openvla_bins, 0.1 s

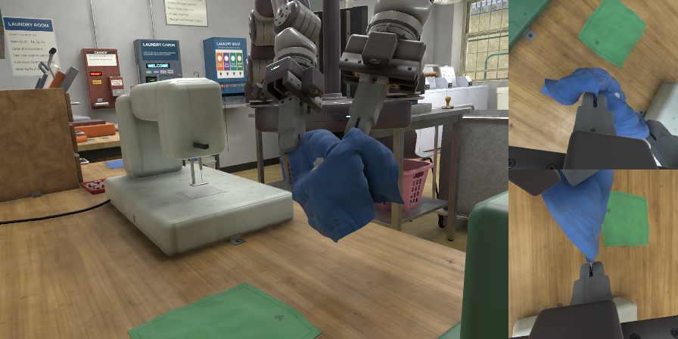R 55 -37 536, -8 93 -36, -65 -32 -69, 2. L 131 -48 459, -37 92 -13, -84 -28 46, 2. Camera 1029, -6 -98 -21

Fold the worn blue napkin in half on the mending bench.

125 126 124 132 123 132 10 125 130 124 128 130 129 8
